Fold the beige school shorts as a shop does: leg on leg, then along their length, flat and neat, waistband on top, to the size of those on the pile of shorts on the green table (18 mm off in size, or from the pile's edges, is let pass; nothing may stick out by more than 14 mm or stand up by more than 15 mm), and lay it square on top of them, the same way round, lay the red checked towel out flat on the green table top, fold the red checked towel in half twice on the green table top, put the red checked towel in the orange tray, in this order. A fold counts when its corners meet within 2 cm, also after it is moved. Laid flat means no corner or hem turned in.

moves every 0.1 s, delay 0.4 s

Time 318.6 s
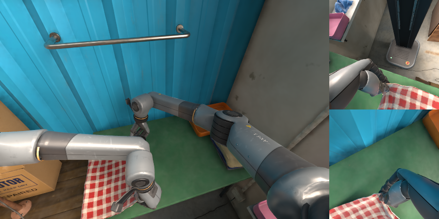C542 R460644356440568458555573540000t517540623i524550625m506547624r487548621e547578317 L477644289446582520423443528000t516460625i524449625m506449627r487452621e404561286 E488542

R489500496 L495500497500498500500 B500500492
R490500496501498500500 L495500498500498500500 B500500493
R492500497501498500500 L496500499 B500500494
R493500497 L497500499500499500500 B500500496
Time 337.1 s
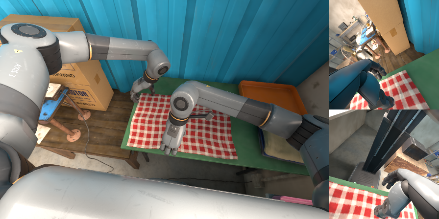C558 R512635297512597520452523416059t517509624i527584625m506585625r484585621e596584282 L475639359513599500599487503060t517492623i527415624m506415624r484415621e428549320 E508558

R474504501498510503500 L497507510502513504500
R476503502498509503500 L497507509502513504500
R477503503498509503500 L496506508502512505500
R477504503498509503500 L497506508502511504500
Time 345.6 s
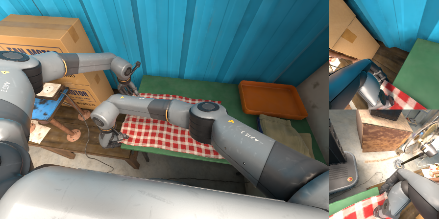C558 R448660306536591520421541456028t517506624i524553625m506549625r487551621e529582292 L455660375541588476576453455030t517491623i524443625m506446625r487445621e412559312 E508558

Rt504536490 Lt501479499i499507497m500504498
Rt504531490 Lt502466494i499513494m500508496
Rt504527491i499490494 Lt503459489i499514492m500510495
Rt504528491i499489494 Lt504465491i499510495m500506497
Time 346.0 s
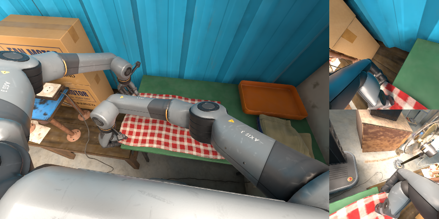C558 R448659306536591520421542456011t516517623i523546623m506543622r487547621e529581292 L455660375541588476576453455024t517491623i524449625m506452625r487451621e412559312 E508558

R504507502t504529490 L500506500t504473493i500505497m500501500
R505507502 L500506500t504474493m500501500
R506507502t504529490 L501506499t505473492i499508496m500502499
R506506503 L501505499t505472491i499509495
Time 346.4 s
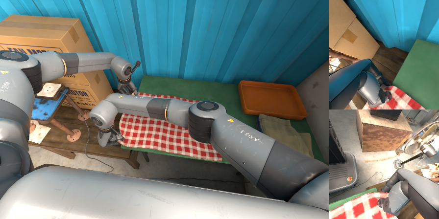C558 R447658307536591521421542456000t516527622i523541621m506541621r487547621e528581293 L456659375541588476576452455000t515476622i523462620m506459621r487453621e412559313 E508558

R507506504 L502505499t505472490m500503498
R508505504t504529489 L503505498t505471489i499511494m500504497
R508505504 L504504498t505471489
R509505505i499487493 L504504498
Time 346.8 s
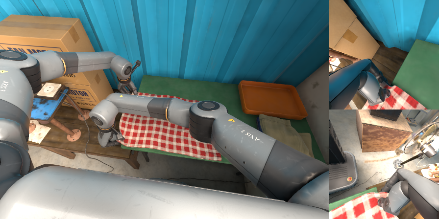C558 R448658307536591521421542456000t516528622i523542622m506542621r487547621e529581293 L456658375541588477576452455000t515472622i523459621m506458622r487453621e412558313 E508558

R509504505 L505504498
R510504505 L506503497
R509503505 L507502497i499511494
R509503505e504496504 L507502497t504477492i499509495m500503498
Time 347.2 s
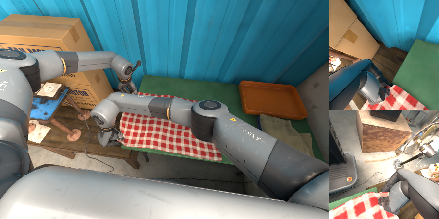C558 R449657307536591520420541456000t516530622i523543622m506543622r487547621e531581293 L457658374541588477576453455000t515470622i523459621m506457622r487453621e413558312 E508558

R508502504t504525490e503494504 L508501497t503483495i499507497m500502499
R508500504e502495504 L508501496t503488497i500504498m500501500
R507500503e502496503 L507500497t502494499i500502499m500500501
R506500502 L506498497t502499500i500501500m500499501
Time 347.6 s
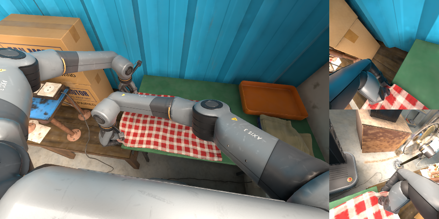C558 R449657307535591520420541455000t516532622i523544623m506544623r487547621e532581293 L458658374541588477576453455000t515469622i523458622m506457622r487453621e413557312 E508558

R505499502 L505498498
R504498501 L503498499
R504498501 L502497499
R503498500m500493496 L501496499
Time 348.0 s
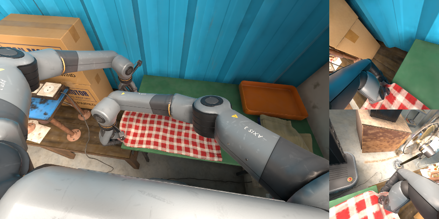C558 R450656307535591520420541455000t517533622i523546623m506545623r487547621e532578294 L458657373541588477576453455000t515468622i523455623m506455623r487453621e413557312 E508558

R503497500 L501496499
R502497499 L500497500
L500498500t501496499
Rt502517494i499487494m500495498 L499499500t501495499i500503499
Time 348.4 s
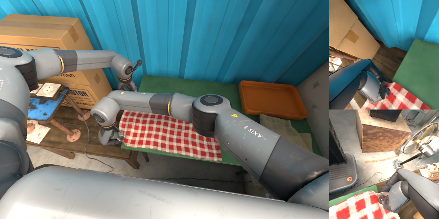C558 R449656307535591520420541456000t517534622i523546624m506545623r487547621e531578294 L458656372540588476576453455000t516469623i523454623m506455624r487453621e412556311 E508558

Rt502510497i499491496m500497499 Lt501494498m500501499
Rt501507498i499493497m500498499 Lt501493498i500504498
Lt501493498
Lt502492498i500505498m500501499
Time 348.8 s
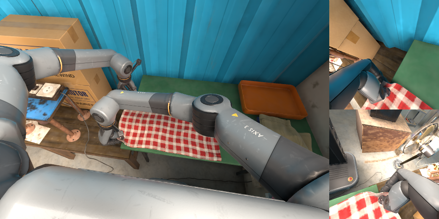C558 R449655307536591520420541456000t517534622i523546623m506545623r487547621e530577295 L457655373540588476576453455000t516469623i523455623m506455624r487453621e410555311 E508558

L501500500t502491497i499506497m500502499
hold
hold
hold
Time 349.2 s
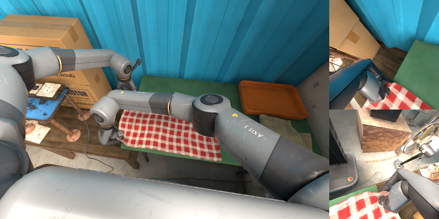C558 R449655307536591520420541455000t517533622i523545623m506545623r487547621e531577295 L457655372540588476576453455000t516468622i523454623m506455623r487453621e410555311 E508558

hold
R501496500500500501500 L500496500
R501492501499500502500 L500492500501500501500
R501489501499500502500e506492506 L500489500501500502500
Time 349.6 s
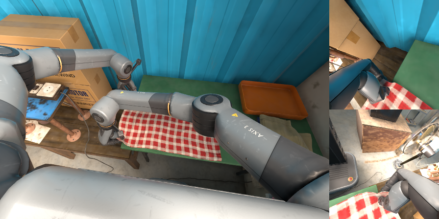C558 R449655307536591520420541455000t516533622i523545623m506545623r487547621e531577294 L457655373540588476576453455000t517467622i523454623m506455623r487453621e411555311 E508558

R501488501499500502500e506489507 L500488500501500503500
R501487501498501502500e504487508 L499486501501500503500
R501486501498501502500e506487508 L499485501501500502500
R500485501498501503500e507489507 L499485500501500503500
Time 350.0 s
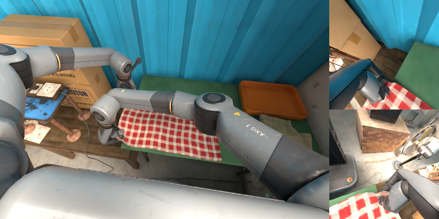C558 R449652307534592519420539455000t516533622i523545623m506545623r487547621e532577295 L457653373540589477576454455000t517467622i523454623m506455623r487453621e410554311 E508558

R500484501498501503500e507490506 L499484500502500503500
R501482500498501503500e507485507 L500483500502500503500
R502482500e507483507 L500481500501500503500
R501482501499501502500e506483507 L500481501501500503500
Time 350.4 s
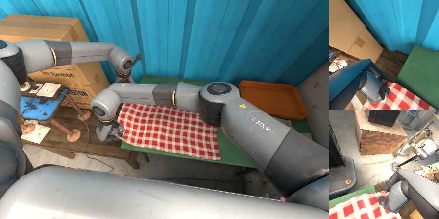C558 R449646308531594517418535455000t516533622i523545623m506545623r487547621e534571299 L456647373536591479578458454000t517467622i523454623m506455623r487453621e409550311 E508558

R501481502498501503500e508487506 L500481501502500502500
R501479501498501503500 L500480500502500502500
R501478501499501502500 L500478500501500503500
R501477500499501502500 L500477500501500503500
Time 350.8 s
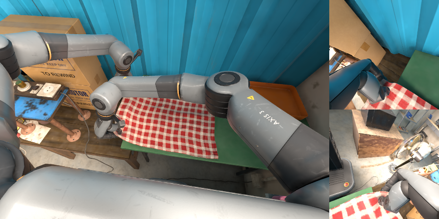C558 R449639308528595515416531455000t516532622i523545623m506545623r487547621e537565302 L456639373532593481580463453000t517467622i523454623m506455623r487453621e408546311 E508558

R501476500498502502500 L500476500502500503500
R501475501498502502500 L500476500502500503500
R500474501499501502500 L500475501501499503500
R501474501499501502500 L501475500501499503500
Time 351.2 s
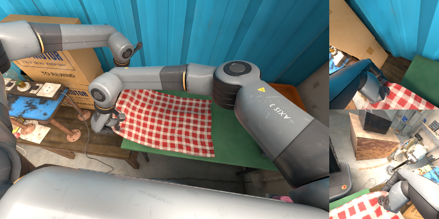C558 R449629308524596512414527456000t516532622i523545623m506545623r487547621e541560304 L456630373528594483581467452000t517467622i523454623m506455623r487453621e407541310 E508558

R501475501499502502500 L501475500501500503500
R501476501499502501500 L500476500501500503500
R501478500499502501500 L500478500501499502500
R500480500499502501500 L500479500501499501500
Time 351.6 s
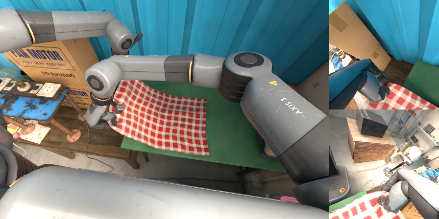C558 R450618309521597510412523458000t516532622i523545623m506545623r487547621e544556306 L456619374524596486583472452000t517467622i523454623m506455623r487453621e406536309 E508558

R501482501500503501500 L500482500501500501500
R503486500500503500500 L502484500e502490499
R507489499500503500500 L504487499500500501500
R512494499500503500500 L511491498
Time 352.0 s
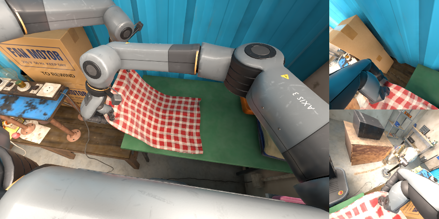C558 R450608309518598508411520460000t516532622i523545623m506545623r487547621e547551307 L456609374521597488585476452000t517467622i523454623m506455623r487453621e406531308 E508558

R516498498499503500500 L518496497
R518500498499503500500 L520499497
R518501497500503500500 L519501498500499500500
R516502497500503500500 L518501498
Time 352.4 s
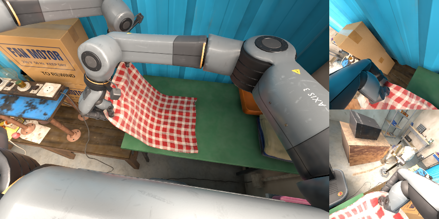C558 R452602309518598507409520464000t516532622i523545623m506545623r487547621e550548307 L457603374520597489585477452000t517467622i523454623m506455623r487453621e407528307 E508558

R515502497499503500500 L515502497500499501500
R514503497499502500500 L514502497501499501500
R513503498500502500500 L513503498501499501500
R512503498500502501500 L512503498500498500500
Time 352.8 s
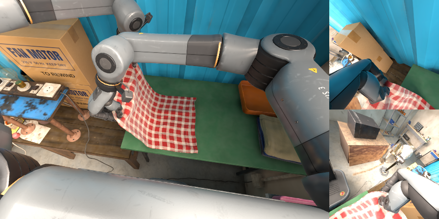C558 R459602307518598506407519468000t516532622i523545623m506545623r487547621e557547307 L465602373520597489585477453000t517467622i523454623m506455623r487453621e411528310 E508558

R511504498 L511503498
L506502499
hold
hold
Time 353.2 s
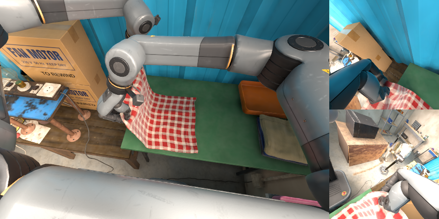C558 R466603307518598505406518472000t516532622i523545623m506545623r487547621e564547307 L471603372518598490586479454000t517467622i523454623m506455623r487453621e415528313 E508558

hold
hold
hold
R501500500
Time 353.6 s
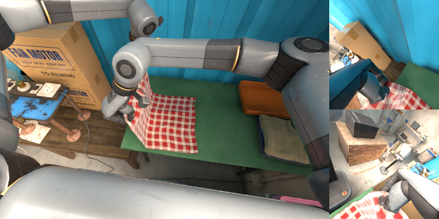C558 R468604306517598504406518472000t516532622i523545623m506545623r487547621e567548307 L474604371519598490587479455000t517467622i523454623m506455623r487453621e417529314 E508558

hold
hold
hold
hold
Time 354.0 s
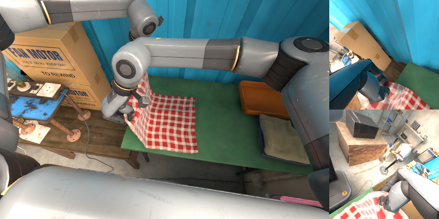C558 R468604306517598504406518472000t516532622i523545623m506545623r487547621e567548307 L474604371519598490587478455000t517467622i523454623m506455623r487453621e417529314 E508558

hold
hold
hold
L499500499 B500500498
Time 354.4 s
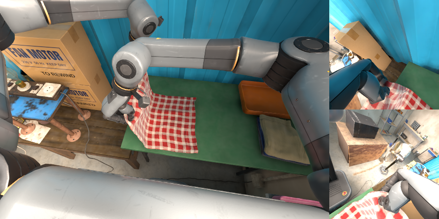C558 R468604306517598504406518472000t516532622i523545623m506545623r487547621e568548307 L474604371519598490587478455000t517467622i523454623m506455623r487453621e417529314 E508558

R498499499 L497500499500499501500 B500500495
R497499499500499500500 L496500499 B500500491
R497500499 L495499499500499500500 B500500487
R497500498500499500500 L493499498 B500500484
R495500497500498500500 L490500498500498500500 B500500481
R492500496500497500500 L486500497500497500500 B500500480
